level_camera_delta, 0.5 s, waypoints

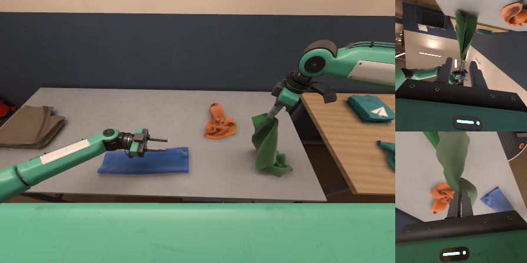R 271 403 365, -14 99 0, -50 -7 -86, 4. L -141 538 316, 99 17 -1, 1 1 100, 36. Base. Head 0 54. Camera 1537, 0 81 58, 100 0 0

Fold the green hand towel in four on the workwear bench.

R471419485504484511496 L500500500 B500500500
